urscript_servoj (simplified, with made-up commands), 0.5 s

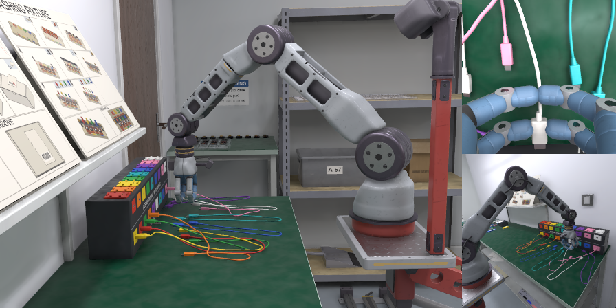R joints 27 42 91 -2 46 -112, 830 -290 38, -1 -3 -100, 7 100 -3, 0, tips 19 -7 130, 18 5 131, -18 13 129, -18 -14 130. Torso joints 403. Base. Camera 657 1373 476, 2 -99 -17, -100 -1 -2
servoj([0.4782, 0.7413, 1.5877, -0.0362, 0.8072, -1.9517])
rq_move(255)
set_thumb([0.019, -0.007, 0.130])
set_index([0.018, 0.005, 0.131])
set_middle([-0.018, 0.013, 0.129])
set_ring([-0.018, -0.014, 0.130])
set_torso([0.403])
set_base([0.000, 0.000, 0.0000])

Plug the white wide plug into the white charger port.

servoj([0.4173, 0.7293, 1.6051, -0.0023, 0.8016, -1.9624])
set_thumb([0.019, 0.009, 0.116])
set_index([0.018, -0.022, 0.106])
set_middle([-0.018, -0.012, 0.111])
set_ring([-0.018, 0.012, 0.111])
set_base([0.000, 0.000, -0.0001])
